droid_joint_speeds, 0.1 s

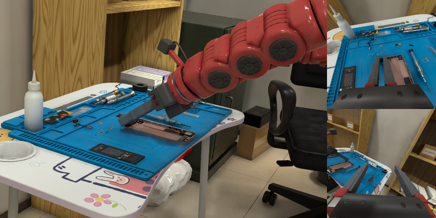R joints 14 -2 24 16 -27 20 -127, 526 -322 158, 91 41 -7, 42 -88 21, 80. L joints 50 -8 -33 11 -58 -3 143, 633 -24 31, 77 -7 -63, -9 -100 0, 9. Torso joints 572. Camera 220 717 337, 39 -86 -31, -89 -44 10

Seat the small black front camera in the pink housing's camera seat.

[0.00, 0.00, 0.00, 0.00, 0.00, 0.00, 0.00, 0.00, 0.73, -0.27, 0.14, -0.06, -0.41, 0.18, -0.33, 0.92, 0.000]
